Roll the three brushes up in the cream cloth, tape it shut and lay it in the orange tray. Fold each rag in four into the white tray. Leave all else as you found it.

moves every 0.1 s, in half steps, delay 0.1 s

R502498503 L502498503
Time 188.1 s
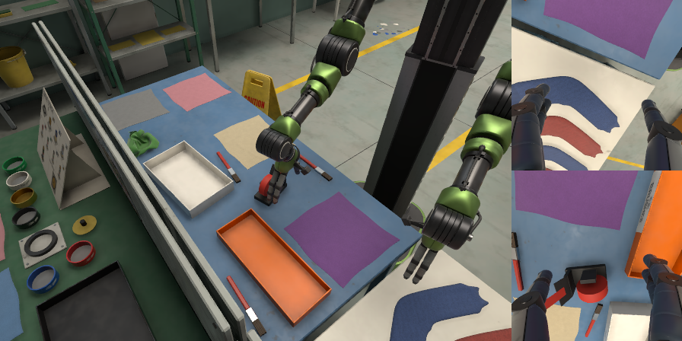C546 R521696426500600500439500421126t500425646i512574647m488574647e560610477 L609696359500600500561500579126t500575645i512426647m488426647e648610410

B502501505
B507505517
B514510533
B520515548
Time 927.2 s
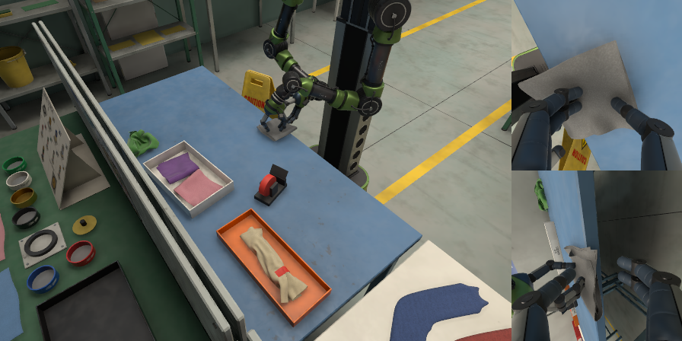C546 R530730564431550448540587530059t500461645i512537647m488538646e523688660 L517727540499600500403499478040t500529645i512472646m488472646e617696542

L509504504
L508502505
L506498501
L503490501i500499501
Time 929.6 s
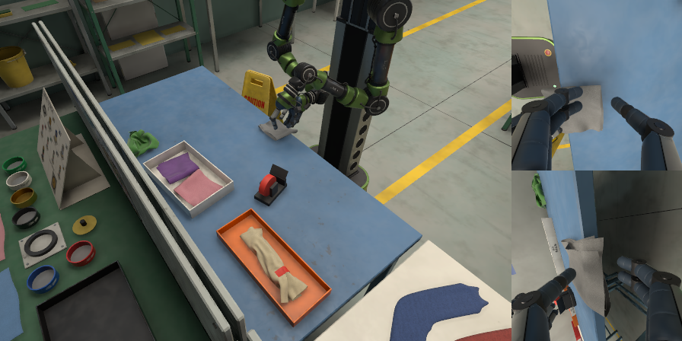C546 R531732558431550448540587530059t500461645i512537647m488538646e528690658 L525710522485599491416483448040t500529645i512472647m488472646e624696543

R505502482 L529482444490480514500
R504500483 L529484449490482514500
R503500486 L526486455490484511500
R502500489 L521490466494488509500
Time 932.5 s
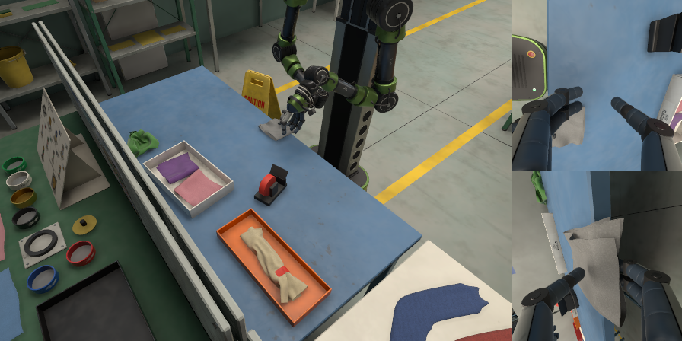C546 R527731550430550448540587529034t500474645i512525646m488526646e535692656 L531706509477595480428470438040t500529645i512472647m488472646e633695546

R504496502t500504500m500496500
R505496504t500504500i500496500m500496500
Rt500504500i500496500m500496500
R504498502t500504500i500496500m500496500
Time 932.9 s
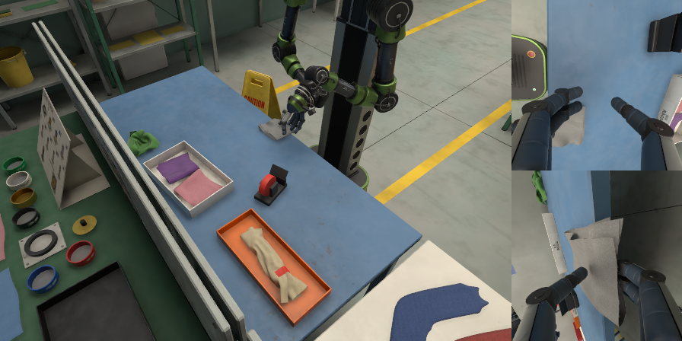C546 R528731550430550448540587529025t500479645i512521646m488522646e534692656 L531706509477595480428470438040t500529645i512472647m488472646e633695546

R504498502t500504500i500496500m500496500
R504498502t500504500i500496500m500496500
R505498504t500504500i500496500m500496500
Rt500504500i500496500m500496500
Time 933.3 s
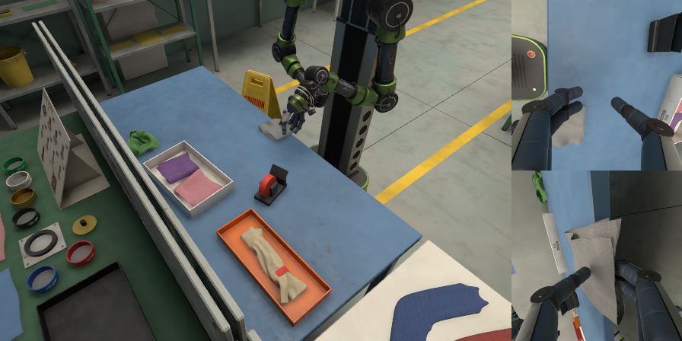C546 R528730551430550448540587529016t500483645i512516646m488517646e534692656 L531706509477595480428470438040t500529645i512472647m488472646e633695546

R504500502t500504500i500495500m500496500
Rm500496500
R503500501t500504500i500495500m500496500
Rt500504500i500495500m500496500
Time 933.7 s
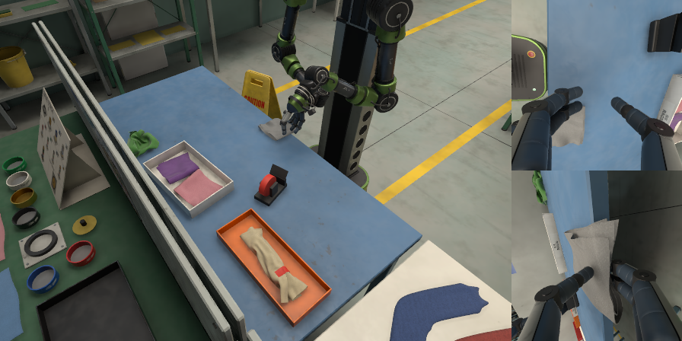C546 R529731551430550448540587529008t500488645i512511646m488513646e534692656 L531706509477595480428470438040t500529645i512472647m488472646e633695546

R504498502t500504500i500495500m500496500
Rt500505500i500495500m500496500
Rt500505500i500494500m500496501
Rt500504499i500494499m500495500
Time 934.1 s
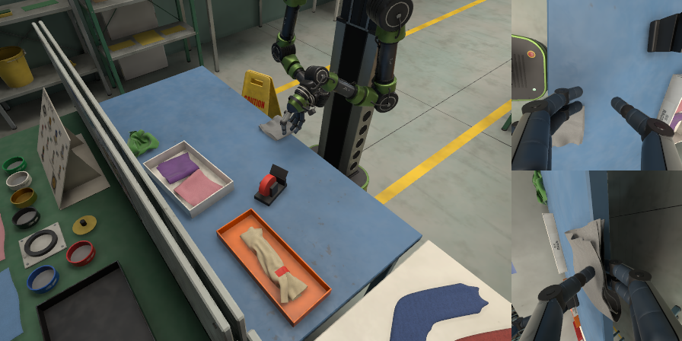C546 R529730551430549448540587529002t500490646i512508647m488510647e534692656 L531706509477595480428470438040t500529645i512472647m488472646e633695546

Rt500502499i500492499m500494500
Rm500493499
Rm500493499
Rt500509497i500494497m500495498
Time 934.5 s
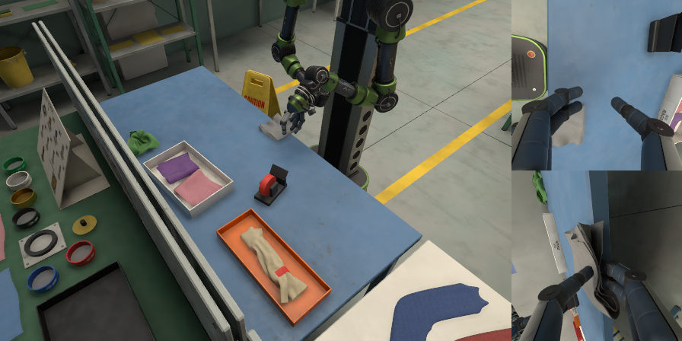C546 R529730551430549448540587529001t500487647i512505648m488506648e534692656 L531706509477595480428470438040t500529645i512472647m488472646e633695546

R500500500t500516493i500489494m500491495
Rt500522490i500485492m500486493
Rt500522489i500483492m500485493
Rm500486493
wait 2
Ri500484492
R501496502
R500488500
R497472499502500499500
R496452498
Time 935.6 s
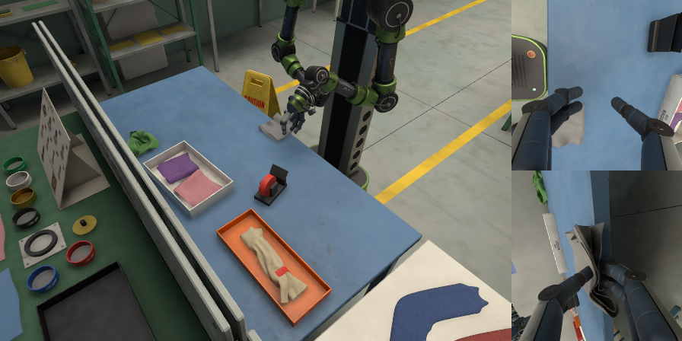C546 R529730551430550448540587529000t500489647i512504648m488505647e533692656 L531706509477595480428470438040t500529645i512472647m488472646e633695546

R492434495502500496500
R487418491502500496500
R481410488504500495500
R474408486504500495500
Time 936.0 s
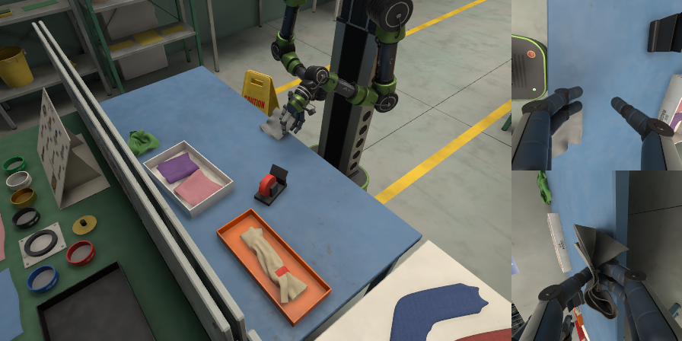C546 R528720550431552449542586531000t500490646i512504647m488505647e533691659 L531706509477595480428470438040t500529645i512472647m488472646e633695546

R467410481504500495500
R460414478504500495500
R452418473504500495500
R447424469503498493500
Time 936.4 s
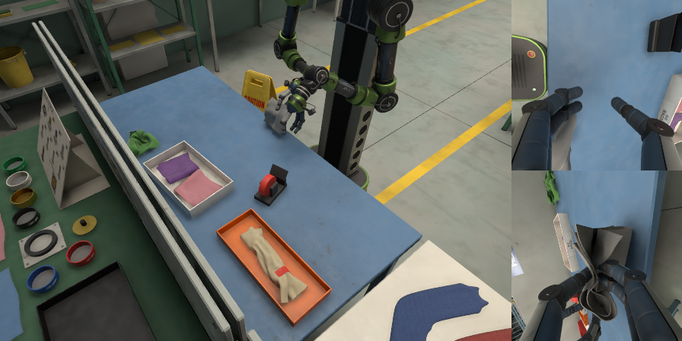C546 R522705547433556451545583533000t500490646i512504648m488505647e537691661 L531706509477595480428470438040t500529645i512472647m488472646e633695546

R441434466503500493500
R435442465504500495500
R430450461504500495500
R427456459504500495500
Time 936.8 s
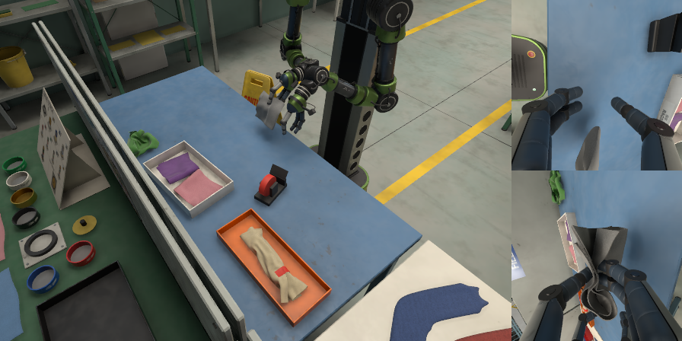C546 R512693541436560452548580536000t500490646i512504648m488505647e544692658 L531706509477595480428470438040t500529645i512472647m488472646e633695546

R421460458504500495500
R420466456502500496500
R417472455502498496500
R419478454502498496500
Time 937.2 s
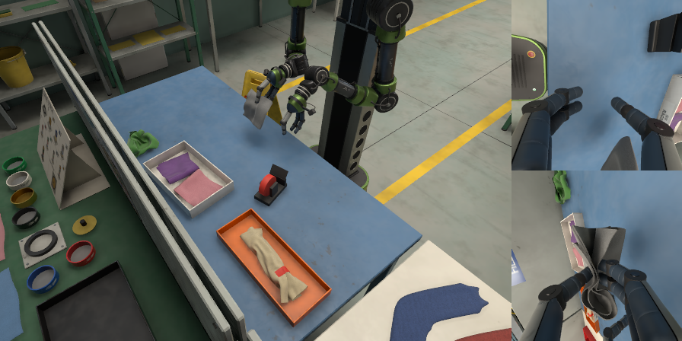C546 R499687534438563454551578538000t500490646i512504648m488505647e550695647 L531706509477595480428470438040t500529645i512472647m488472646e633695546

R416482454502500496500
R416488454502500496500
R415492452
R415494452502500496500
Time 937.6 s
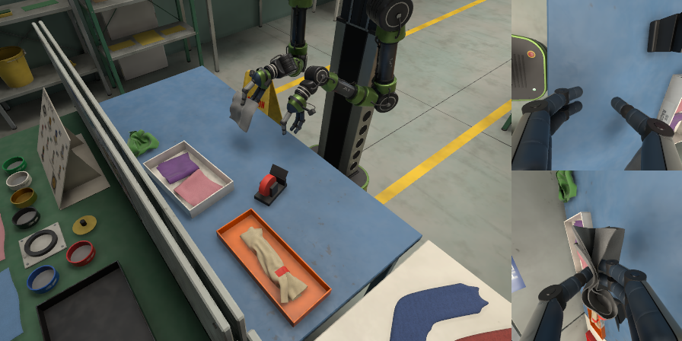C546 R487684527439565455552576539000t500490646i512504648m488505647e549696633 L531706508477595480428470438040t500529645i512472647m488472646e633695546

R417494451
R418496453501498497500
R418496453502498499500
R416496454502498499500
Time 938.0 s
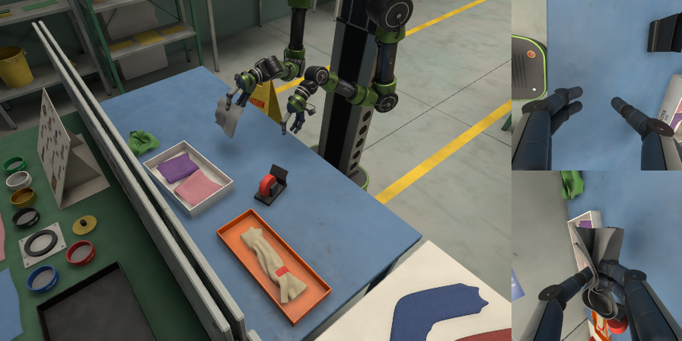C546 R470683517441567455554574541000t500490646i512504648m488505647e544696620 L531706508477595480428470438040t500529645i512472647m488472646e633695546

R415494452501500497500
R415496452502500496500
R415496452
R416496454503498498500
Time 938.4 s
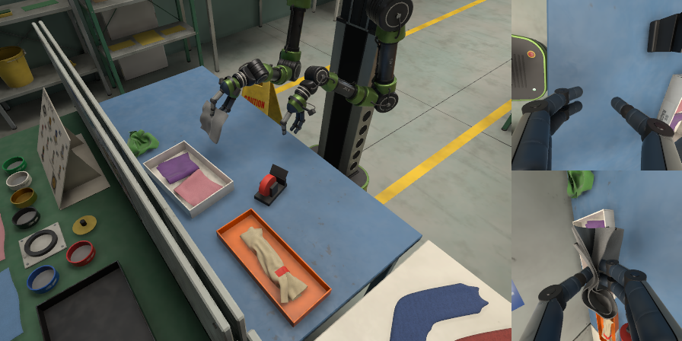C546 R456683508442569456555573542000t500490646i512504648m488505647e536693609 L531706508477595480428470438040t500529645i512472647m488472646e633694546

R418498453
R418500453501498497500
R420506451501498497500
R419508450501498497500
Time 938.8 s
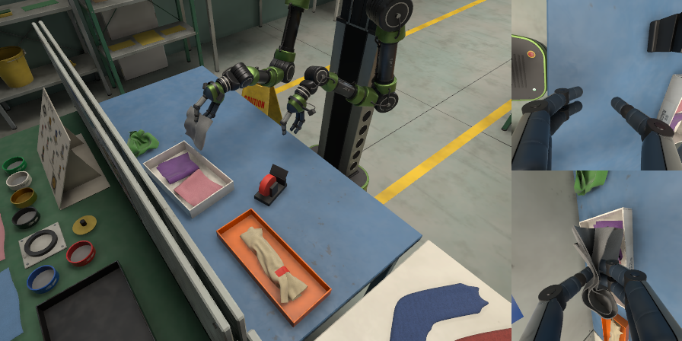C546 R443683500444570457555571544000t500490646i512504648m488505647e527688598 L531706508477595480428470438040t500529645i512472647m488472646e633694546

R420512449501498497500
R420516449502496496500
R425518453
R432516456
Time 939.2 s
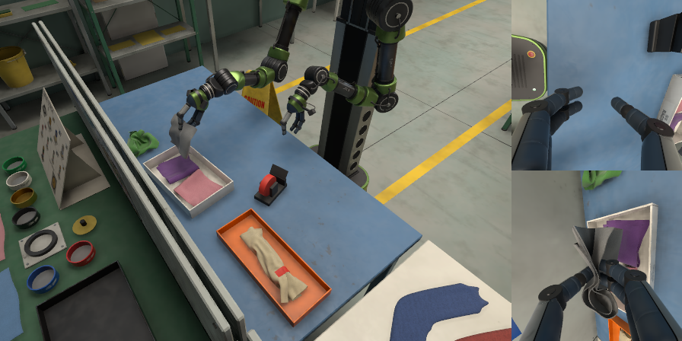C546 R427685490446572457556569545000t500490646i512504648m488505647e517681589 L531706508477595480428470438040t500529645i512472647m488472646e633694546

R446512463502498499500
R462508474
R477504486500498500500
hold
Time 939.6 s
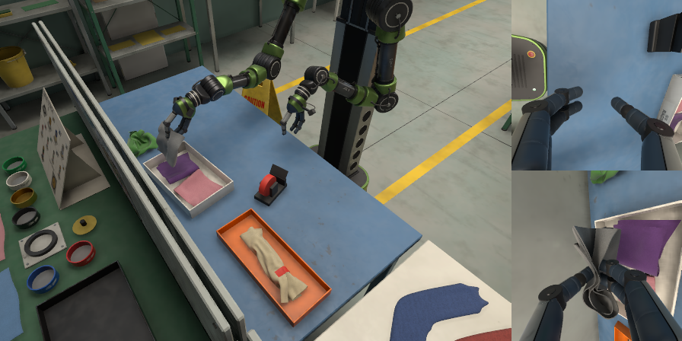C546 R417688483447573457557568547000t500490646i512504648m488505647e509673582 L531706508477595480428470438040t500529645i512472647m488472646e633694546

hold
hold
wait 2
R499502498
R495506496
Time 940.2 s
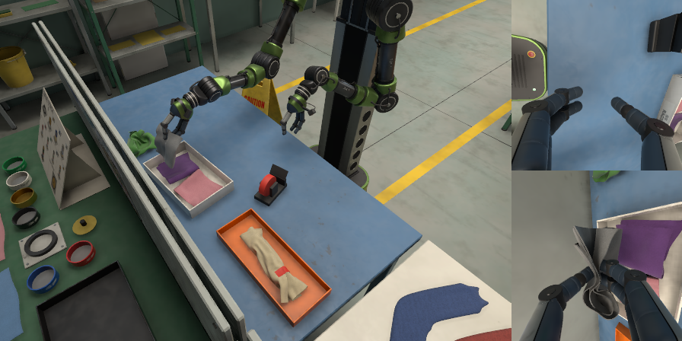C546 R415688482448573456556568547000t500490646i512504648m488505647e508672581 L531706508477595480428470438040t500529645i512472647m488472646e633694546

R490510492
R485516488
R480524484
R479532482501500497500
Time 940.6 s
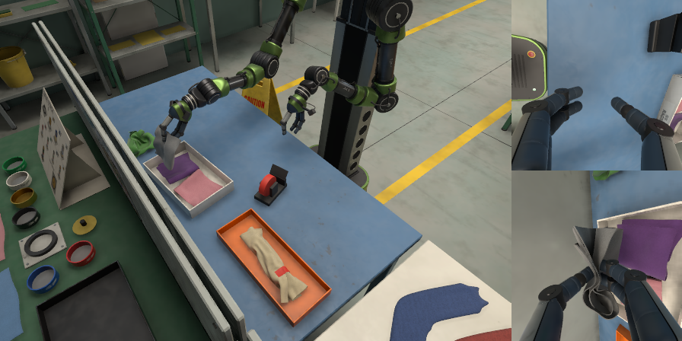C546 R414690481448573456556568547000t500490646i512504648m488505647e507670580 L531706508477595480428470438040t500529645i512472647m488472646e633694546

R480534484
R485538488
R491540494503500498500
R497542499502500496500
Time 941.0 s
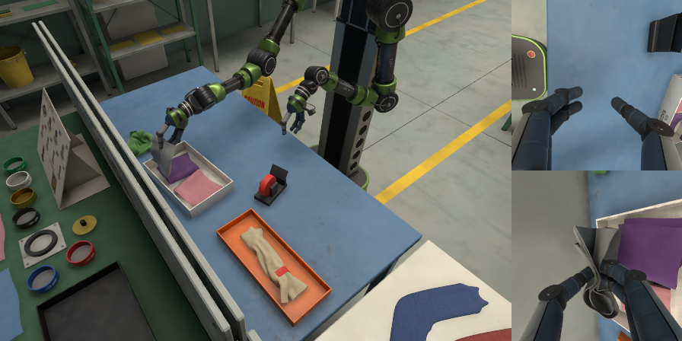C546 R410696477448574457557567547000t500490646i512504648m488505647e504665577 L531706508477595480428470438040t500529645i512472647m488472646e633694546

R503540505504500495500
R512540511506500494500
R518536517507500493500
R524534520506500491500
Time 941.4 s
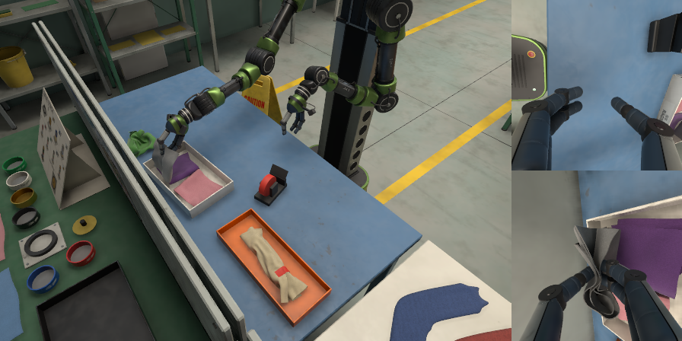C546 R410704478450576459559565549000t500490646i512504648m488505647e503664576 L531706508477595480428470438040t500529645i512472647m488472646e633694546

R527532523508500490500
R529530524508500490500
R530530526510500489500
R530532526510498489500
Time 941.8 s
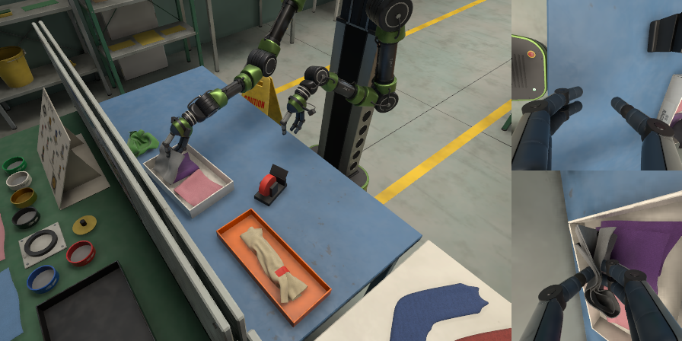C546 R414710481454581462562559552000t500490646i512504648m488505647e505667578 L531706508477595480428470438040t500529645i512472647m488472646e633694546

R528530522509500487500
R524526520508500490500
R519518514506500491500
R513512513
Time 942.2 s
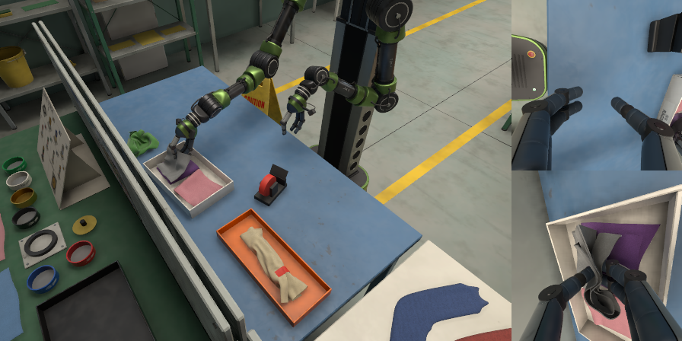C546 R419716485460585467566552555000t500490646i512504648m488505647e507670580 L531706508477595480428470438040t500529645i512472647m488472646e633694546

hold
R503502505
hold
hold
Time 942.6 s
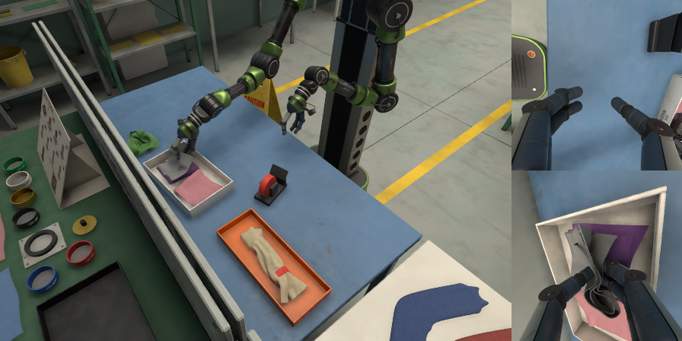C546 R420717486462587468567550556000t500490646i512504648m488505647e508671581 L531706508477595480428470438040t500529645i512472647m488472646e633694546

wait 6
R505504504
R506508506
R509512506
R506510506
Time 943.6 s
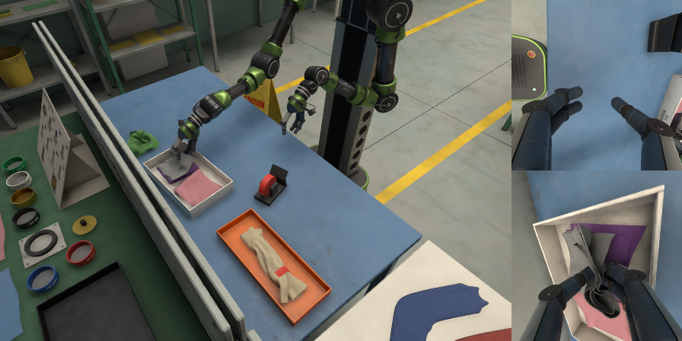C546 R421719487462587468567550556000t500490646i512504648m488505647e508672581 L531706508477595480428470438040t500529645i512472647m488472646e633694546

hold
hold
R501500502
hold
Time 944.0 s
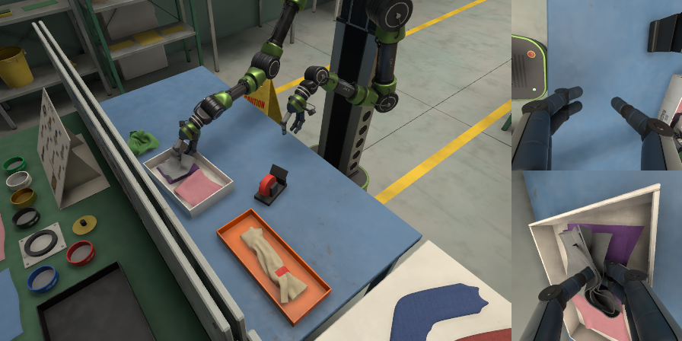C546 R421720487462587468567550556000t500490646i512504648m488505647e509672582 L531706508477595480428470438040t500529645i512472647m488472646e633694546

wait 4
R502496503
hold
hold
hold
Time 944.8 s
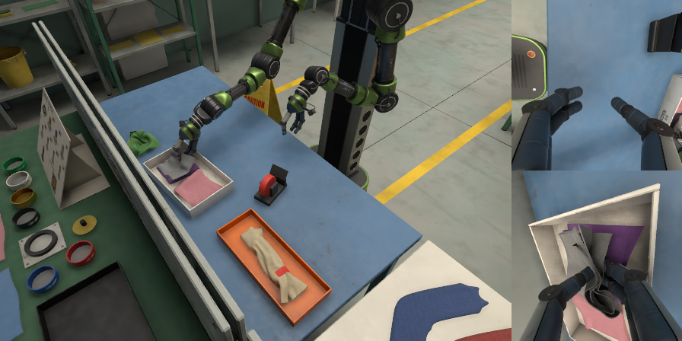C546 R421720487462587468567550556000t500490646i512504648m488505647e509672582 L531706508477595480428470438040t500529645i512472647m488472646e633694546

R501496502
R501494502t500516493i500488494m500490495
R501492502t500503497i500502498m500503498
R503490501t500501499i500504499m500504499
R504490502t500491500i500514499m500513500
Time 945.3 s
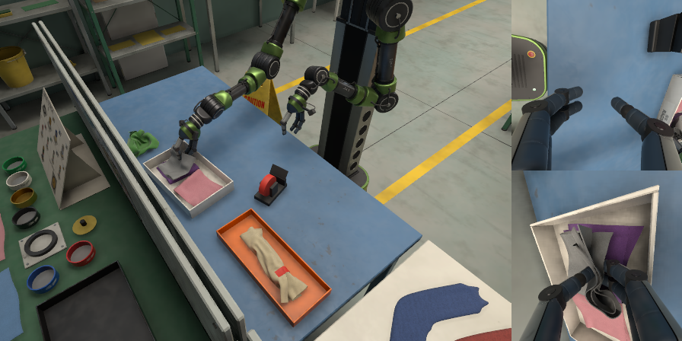C546 R421719487462587468567550556000t500490646i512505647m488506647e509672582 L531706508477595480428470438040t500529645i512472647m488472646e633694546

R504488502t500495501i500508500m500506501
R505488504t500488500i500513500m500512500
R506488506t500497500i500504500m500503500
R508486509t500490500i500510500m500510500
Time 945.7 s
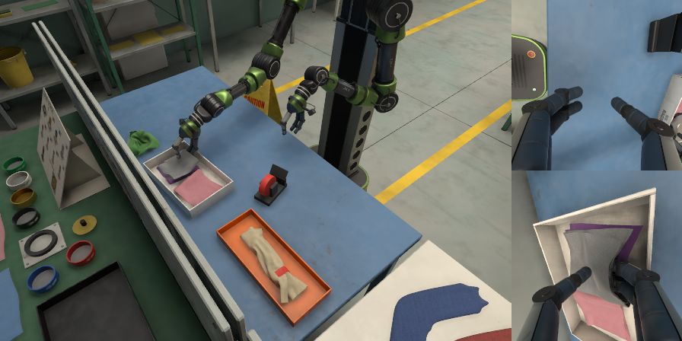C546 R422718487462587468567550556015t500484646i512516647m488515647e509673582 L531706508477595480428470438040t500529645i512472647m488472646e633694546

R512484511t500497500i500503500m500503500
R517480515t500493500i500507500m500507500
R522474519i500504500
R528468525
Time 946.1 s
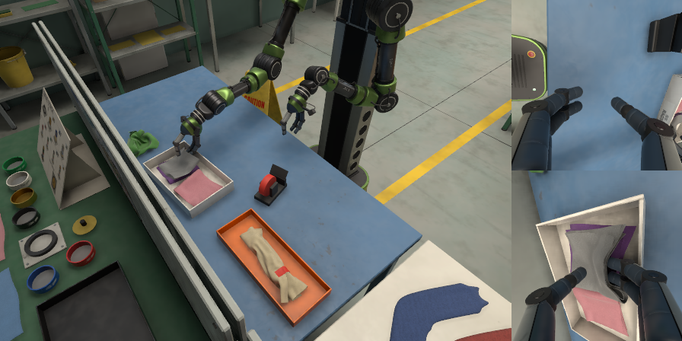C546 R424715489462587468567550556031t500476646i512524647m488523647e511675584 L531706508477595480428470438040t500529645i512472647m488472646e633694546

R530460528
R533456529
R533450529
R530450526
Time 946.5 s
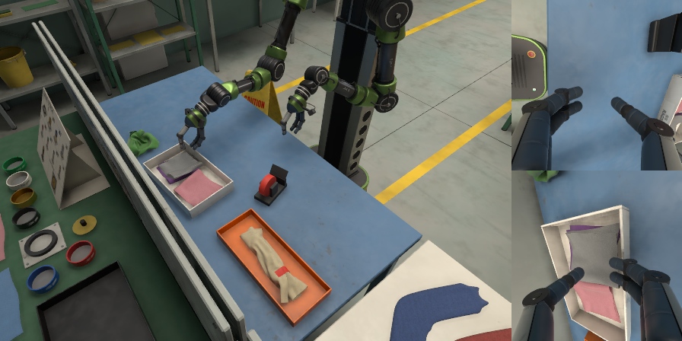C546 R429708494462587468567550556035t500473646i512526647m488526647e515679588 L531706508477595480428470438040t500529645i512472647m488472646e633694546

R527454523
R517468515
hold
R502494503
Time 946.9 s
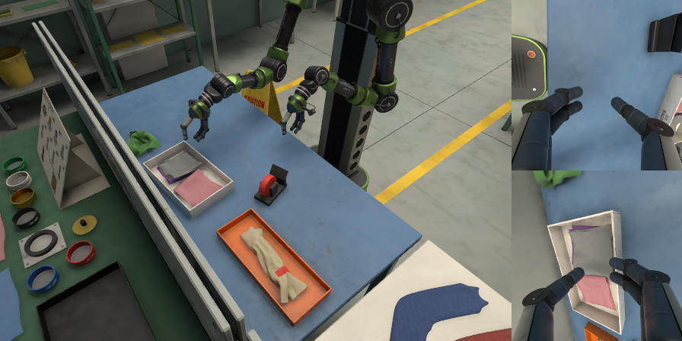C546 R433702497462587468567550556035t500473646i512526647m488526647e517682591 L531706508477595480428470438040t500529645i512472647m488472646e633694546

hold
hold
R495498508500502500500
R488496515498504501500
R473496529498510504500
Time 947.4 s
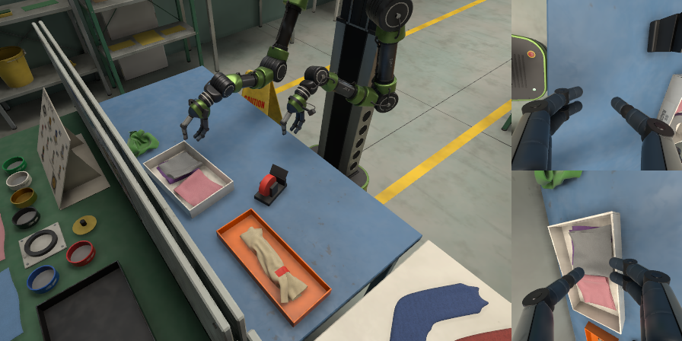C546 R432701498462587468567550555035t500473646i512526647m488526647e517682591 L531706508477595480428470438040t500529645i512472647m488472646e633694546

R460496542496514505500
R447498555497520507500
R436500564497522507500
R430504565497524507500
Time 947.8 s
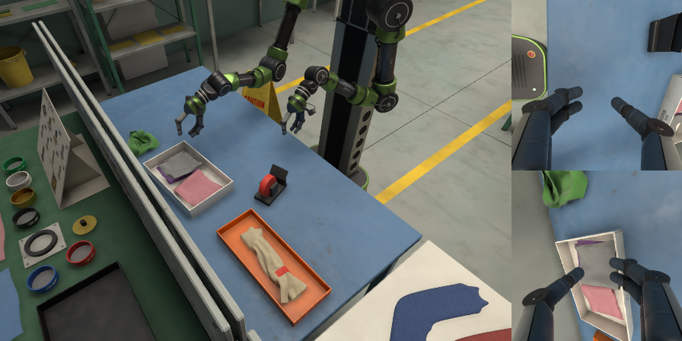C546 R425701505457585470570553548035t500473646i512526647m488526647e517683593 L531706508477595480428470438040t500529645i512472647m488472646e633694546

R426508563497522507500
R423514558497522507500
R421518555497522507500
R419522549498522504500
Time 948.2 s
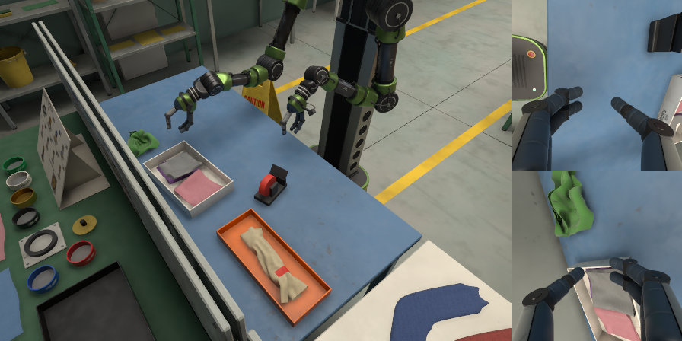C546 R412703515450583475574556538036t500473646i512526647m488526647e513682596 L531706508477595480428470438040t500529645i512472647m488472646e633694546

R420524546498522504500
R426524540498520504500
R434520537499518506500
R452516528499512503500
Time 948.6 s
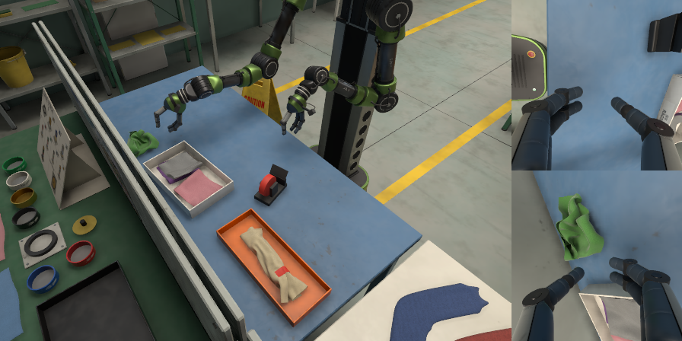C546 R398707522446582480577558528036t500473646i512526647m488526647e508679595 L531706508477595480428470438040t500529645i512472647m488472646e633694546

R468508520499508503500
R483504511
hold
R499498503
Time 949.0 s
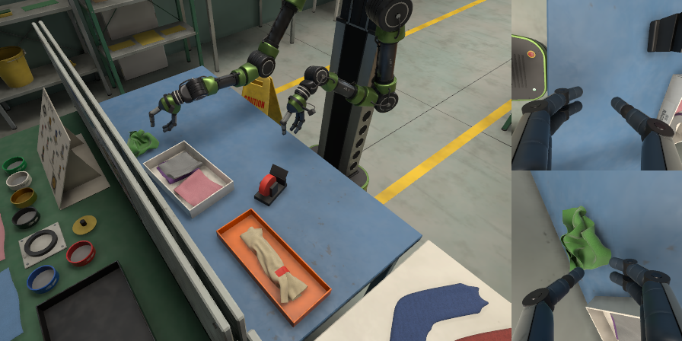C546 R392709526444581483577559524036t500473646i512526647m488526647e504677594 L531706509477595480428470438040t500529645i512472647m488472646e633694546

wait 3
R497500499
R490502499
R478504499501498502500
R468508499499496503500
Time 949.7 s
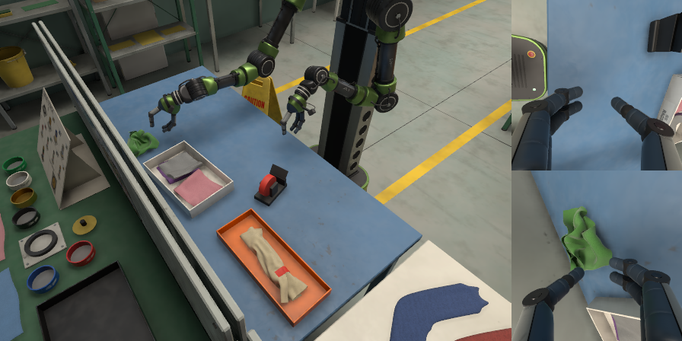C546 R391709525444581483577559524036t500473646i512526647m488526647e503676594 L531706509477595480428470438040t500529645i512472647m488472646e633694546

R457512499499494503500
R451514498498492504500
R451514498
R457512499499494503500
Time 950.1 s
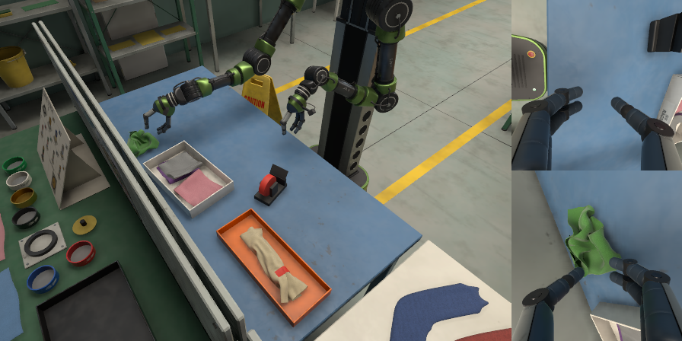C546 R384712525443580481576560526036t500473646i512526647m488526647e498672592 L531706508477595480428470438040t500529645i512472647m488472646e633694546

R468508499
R480504498499496503500
R491502501
hold
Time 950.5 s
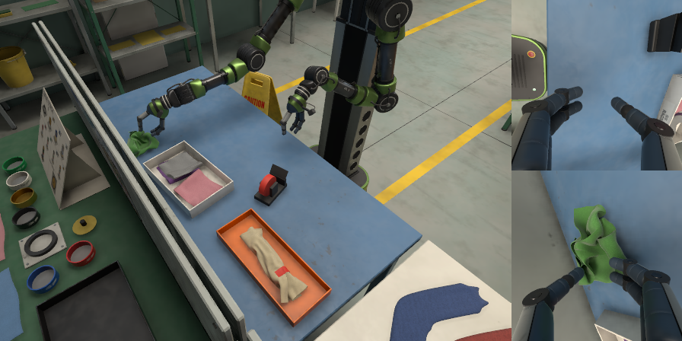C546 R378714524443579479574561528036t500473646i512526647m488526647e492667591 L531706508477595480428470438040t500529645i512472647m488472646e633694546

hold
hold
hold
R503500501
R503504501
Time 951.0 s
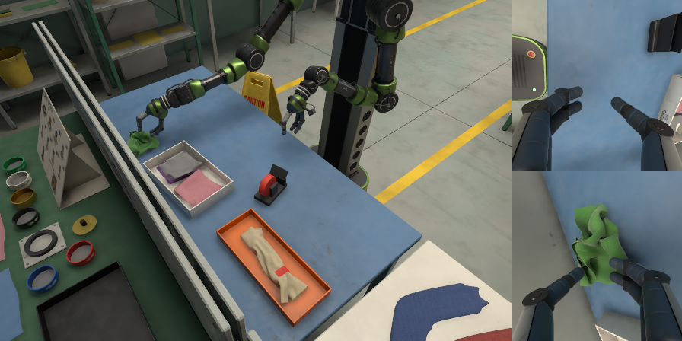C546 R377714524442579478574562528036t500473646i512526647m488526647e492666591 L531706509477595480428470438040t500529645i512472647m488472646e633694546

R503506501
R501508502
R501508502
R501508502
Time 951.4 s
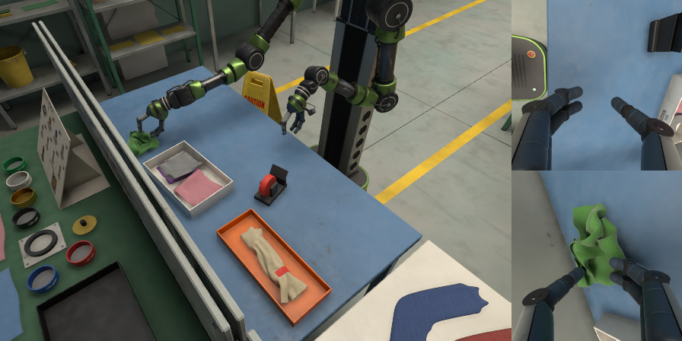C546 R377716524442579479574562528036t500473646i512526647m488526647e492666590 L531706509477595480428470438040t500529645i512472647m488472646e633694546

R503508501
R504508502
R504508502
R504508502
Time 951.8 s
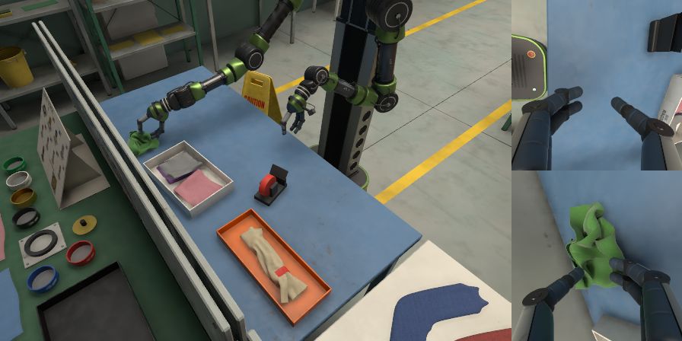C546 R377718524442579478574562528036t500473646i512526647m488526647e491665590 L531706509477595480428470438040t500529645i512472647m488472646e633694546

R501510502
R501508502
R503508501
R504510502
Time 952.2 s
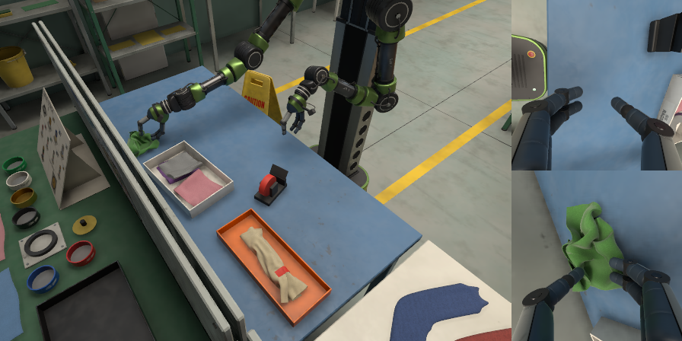C546 R377720524442579479574562528036t500473646i512526647m488526647e490664590 L531706509477595480428470438040t500529645i512472647m488472646e633694546

R504508502
R504508502
R504508502
R503508501
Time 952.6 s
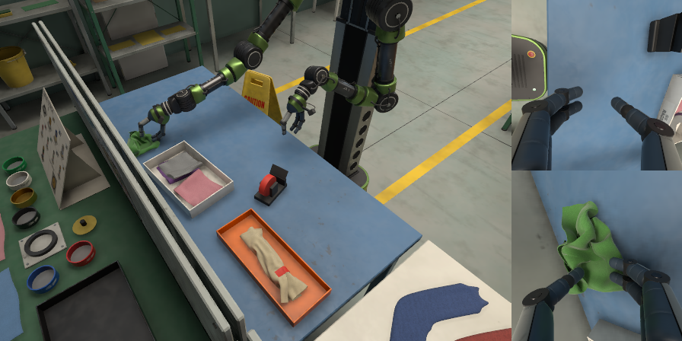C546 R377722524442579479574562528035t500473646i512526647m488526647e490663589 L531706509477595480428470438040t500529645i512472647m488472646e633694546

hold
hold
R504498502
hold
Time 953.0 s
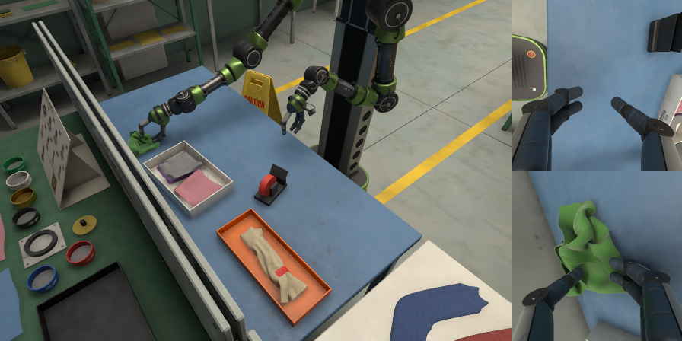C546 R377723524442579478574562528035t500473646i512526647m488526647e489662589 L531706509477595480428470438040t500529645i512472647m488472646e633694546

hold
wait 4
R504496502
hold
hold
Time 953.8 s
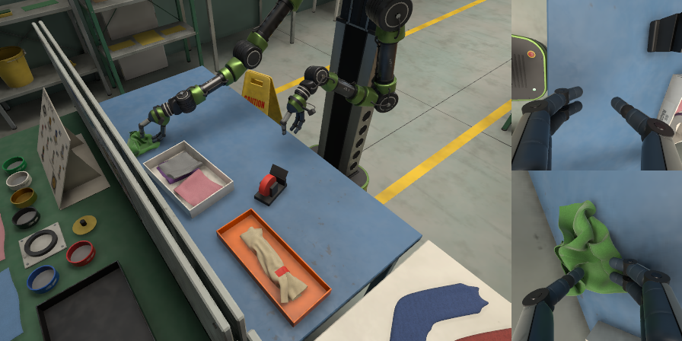C546 R377723524442579478574562528035t500473646i512526647m488526647e489662589 L531706509477595480428470438040t500529645i512472647m488472646e633694546

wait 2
R504498502
R504500502
hold
R504500502
